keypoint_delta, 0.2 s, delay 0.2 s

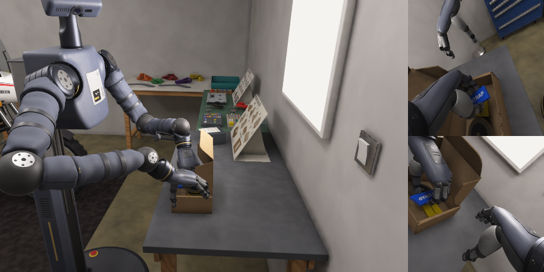R -40 547 817, 16 98 7, 90 -18 40, 88, tips 15 -5 124, 21 98 125, 4 98 125, -13 99 122, -28 98 106. L -66 594 991, 0 100 0, -32 0 95, 30, tips 15 -24 124, 21 -69 125, 4 -70 125, -12 -66 121, -28 -67 109. Base. Camera 1487, 1 37 93, 100 -2 0

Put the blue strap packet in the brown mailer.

R499500500496500499504498503t500500500i500501500m500500500r500500500l500501500 L511553500505500485496500512t501488497i500508498m500504499r500500501l500500500 B500500500
